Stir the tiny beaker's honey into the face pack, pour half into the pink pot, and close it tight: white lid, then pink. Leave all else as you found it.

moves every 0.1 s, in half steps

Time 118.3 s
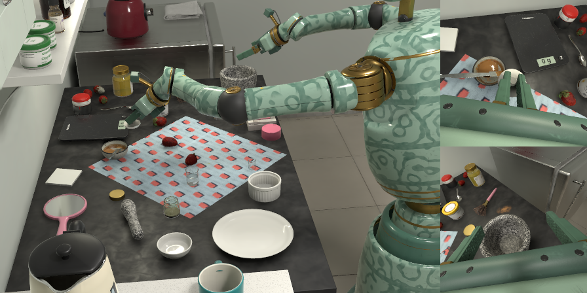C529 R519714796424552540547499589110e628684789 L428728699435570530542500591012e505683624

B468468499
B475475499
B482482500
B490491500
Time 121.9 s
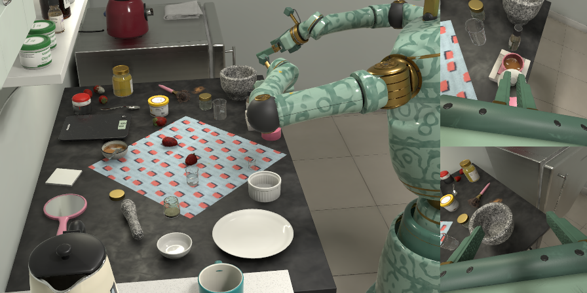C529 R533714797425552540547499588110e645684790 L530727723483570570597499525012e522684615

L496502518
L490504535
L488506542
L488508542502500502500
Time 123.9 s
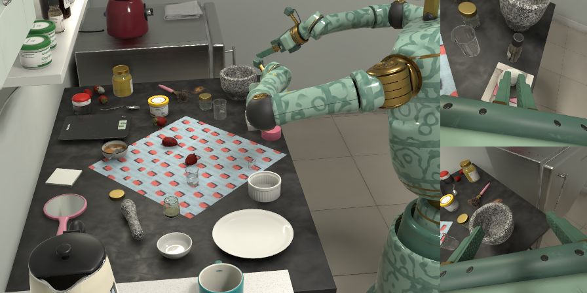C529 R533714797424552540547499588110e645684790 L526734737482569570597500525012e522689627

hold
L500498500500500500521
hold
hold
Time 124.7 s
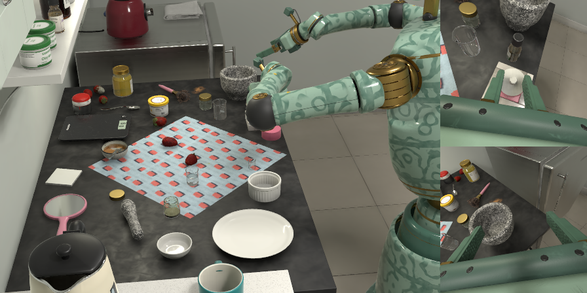C529 R533714797425552540547499588110e645684790 L526733736482569570597500525033e522689627

L512466466491498496500
L515470454475496492514
L517486451462494487500
L519504455454494485511
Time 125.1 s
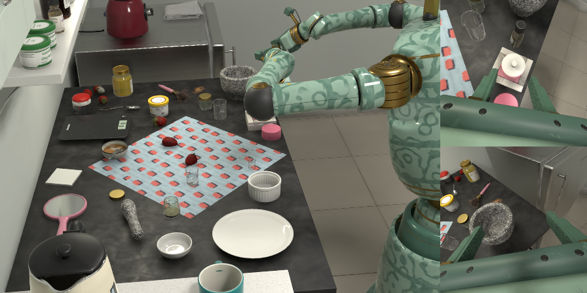C529 R533714797424552540547499588110e645684790 L529729726485582555596499528065e521681625

L518516459455492483500
L515520462454492485508
L514520466458494486500
L513518470462494487507
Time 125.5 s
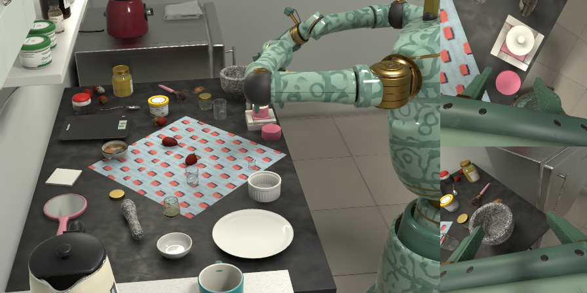C529 R533714797425552540547499588110e645684790 L532733719492596526594499533081e521674633

L512516474466494488500
L512514476469496491505
L509510478473496492500
L508508481477496493500
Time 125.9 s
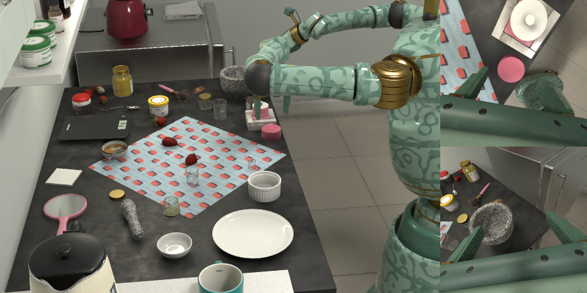C529 R533714797425552540547499588110e645684790 L534736714499600505593499537086e522671640

L507506487484498496500
hold
L500500498498500500500
hold
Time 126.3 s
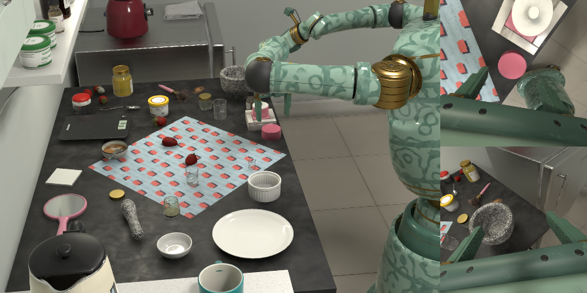C529 R533714797425552540547499588110e645684790 L535737713500600500593500537086e522671642

hold
L500510500
L496528499
L494542499
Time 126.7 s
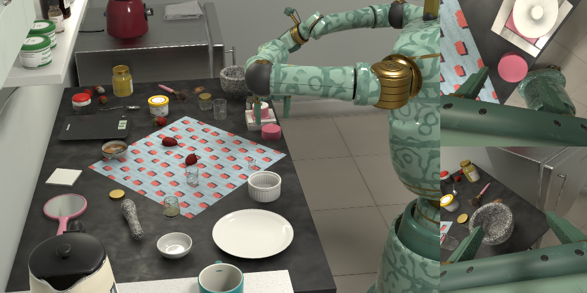C529 R533714797425552540547499588110e645684790 L534741713500600500593500537086e522673642

L496544499
L500540500
L500534498
L500528498
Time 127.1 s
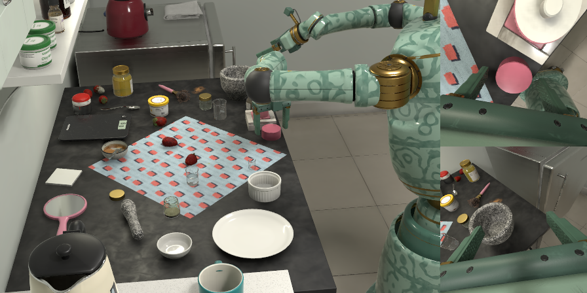C529 R533714797425552540547499588110e645684790 L534749713500600500593500537086e522678643

L500522500
L502514498
hold
L500500498
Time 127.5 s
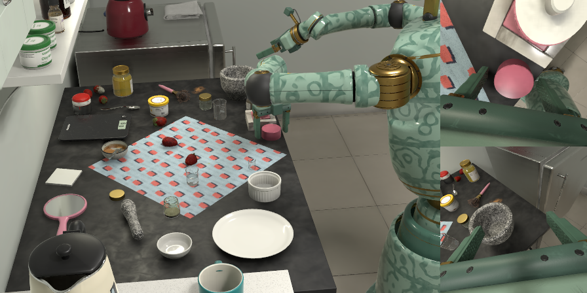C529 R533714797425552540547499588110e645684790 L534752713500600500593500537086e523680643

L500498500500498500463
hold
hold
hold
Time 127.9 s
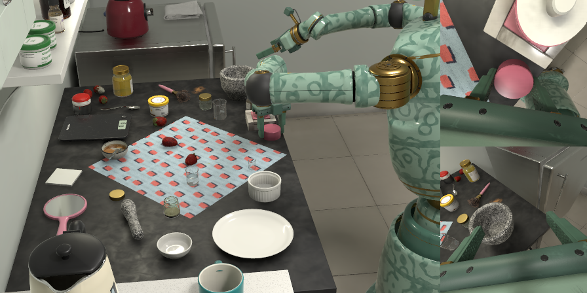C529 R533714797425552540547499588110e645684790 L534752713500600500593500538059e523680643

hold
hold
L500474500e498478498
L500448500500496500500e497462497
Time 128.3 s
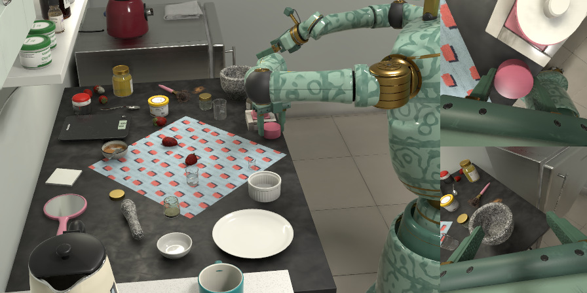C529 R533714797425552540547499588110e645684790 L533748713500600500592500538059e522679643

L500428502500472500500e498450498
L501426504500446500500e502444502
L498428508500430500500
L498438508500426500500
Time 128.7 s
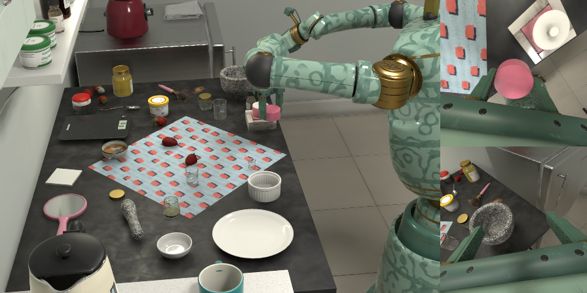C529 R533714797425552540547499588110e645684790 L533733714500600500570500572059e523667643

L498446510500422500500
L498452510498422500500
L496458516500422500500
L496464519500422500500e514456520
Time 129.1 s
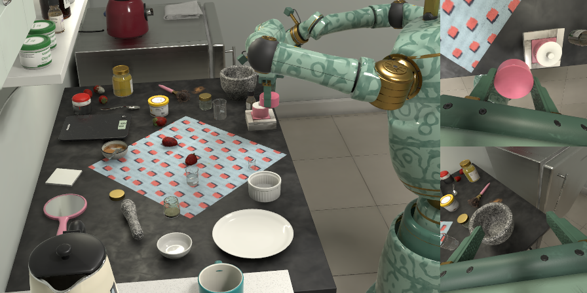C529 R533714797425552540547499588110e645684790 L532724717500600500519500598059e524658645

L493470523500422500500e517456524
L491474529500424500500
L490480535500422500500
L489488539500422500500
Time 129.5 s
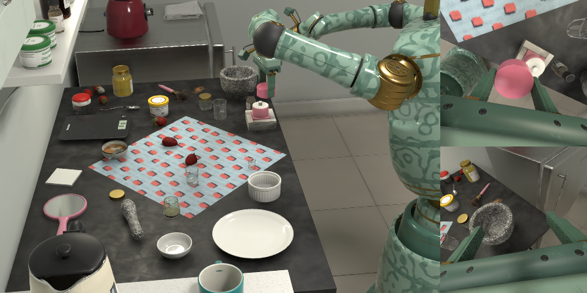C529 R533714797425552540547499588110e645684790 L530719724500600500463501593059e528650652

L489494540502424500500
L488496544502424502500
L488498542500426502500
L491502541500430500500e517510541
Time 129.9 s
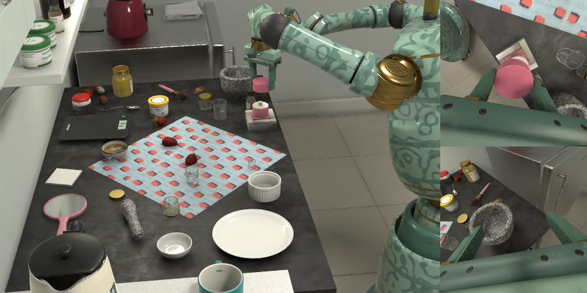C529 R533714797425552540547499588110e645684790 L528719733500600499419500559059e533648661

L492506535502434500500e509522533
L491510531502438500500e508524528
L493512523502446500500e505524524
L496514519500452502500e507522522
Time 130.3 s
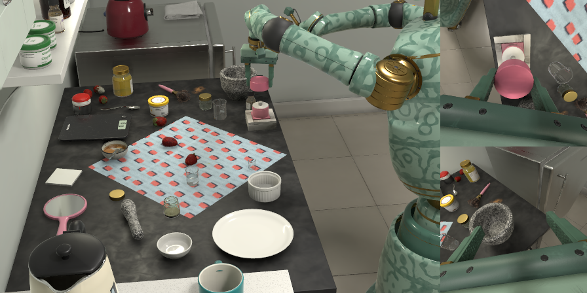C529 R533714797424552540547499588110e645684790 L526722739500600500402500519059e535653668

L497518514500458502500
L498518510502462500500
L498516508502468500500
L499514506500476500500e501518506
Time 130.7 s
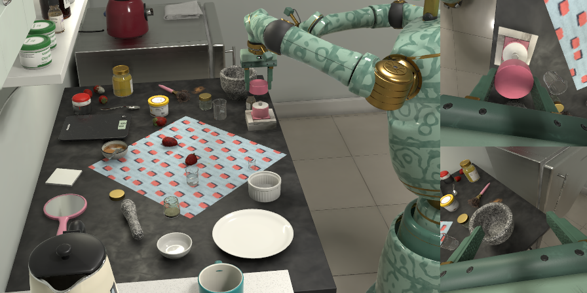C529 R533714797425552540547499588110e645684790 L525726742500600500400500492059e536656671

L501508504500486500500e497518503
hold
hold
hold
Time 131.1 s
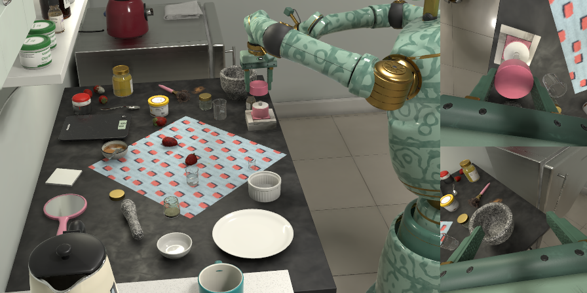C529 R533714797425552540547499588110e645684790 L525726742500600500401500488059e536658671

L504504482
L506514466
L506524466
L506530475
